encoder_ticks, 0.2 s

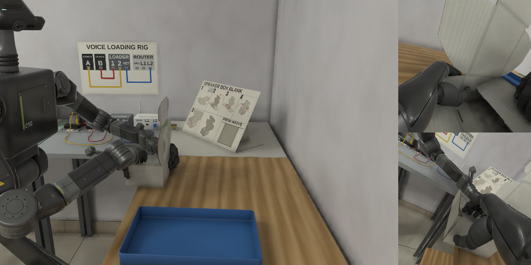R joints 47 28 -56 103 94 -55 -39, 379 61 65, -11 45 -89, 2 89 45, 57, tips 15 14 125, 21 84 125, 4 88 125, -13 87 121, -28 84 109. L joints 15 50 -31 101 130 -17 -24, 486 165 45, 18 -89 -41, -94 -3 -33, 0, tips 19 -48 121, 20 -60 125, 3 -54 125, -13 -53 122, -27 -54 109. Torso joints 271. Base. Camera 769 -998 555, -13 94 -31, 99 14 0
2588,2362,1416,3220,3113,1426,1609,57,15,14,125,21,84,125,4,88,125,-13,87,121,-28,84,109,2214,2621,1700,3198,3531,1859,1770,0,19,-48,121,20,-60,125,3,-54,125,-13,-53,122,-27,-54,109,271,0,0,2048

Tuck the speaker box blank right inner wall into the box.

2610,2345,1405,3194,3110,1403,1598,49,15,17,125,21,79,125,4,84,125,-13,85,121,-28,80,109,2213,2621,1692,3191,3527,1858,1770,0,9,-62,113,20,-42,117,5,-40,117,-13,-53,122,-27,-54,109,270,0,0,2048
